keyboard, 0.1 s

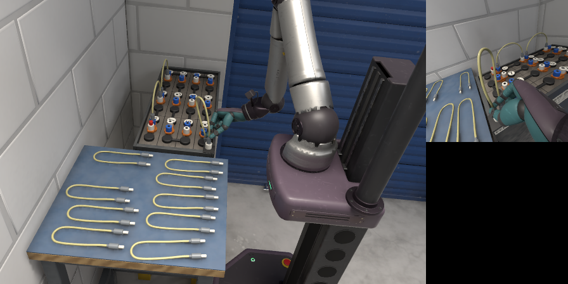R 55 722 977, -53 67 -53, -71 0 71, 0, tips 18 37 124, 16 54 126, 7 45 63, -10 43 56, -22 42 51. Base. Camera 792, 5 61 79, 100 -9 0

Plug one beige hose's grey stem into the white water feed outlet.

> d3 r2 w4 q1 thumb 0 -2 1 index 0 3 2 middle 0 0 1
